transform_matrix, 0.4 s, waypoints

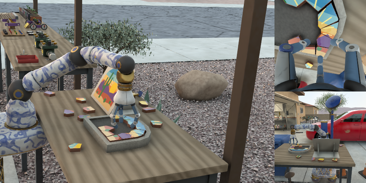R 420 -431 92, -1 -4 -100, -16 -99 4, 63, tips 0 -39 146, 34 20 146, -34 20 147. Base. Camera -161 -1830 709, 40 87 -30, 92 -40 6
matrix: 0.987 -0.159 -0.010 0.420 -0.160 -0.986 -0.038 -0.431 -0.004 0.039 -0.999 0.092; gripper: 0.063; thumb: 0.000 -0.039 0.146; index: 0.034 0.020 0.146; middle: -0.034 0.020 0.147
base: 0.000 0.000 0.000

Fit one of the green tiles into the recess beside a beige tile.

matrix: 0.987 -0.159 -0.008 0.415 -0.159 -0.987 -0.006 -0.420 -0.006 0.007 -1.000 0.093; index: 0.035 0.020 0.146; middle: -0.034 0.020 0.146
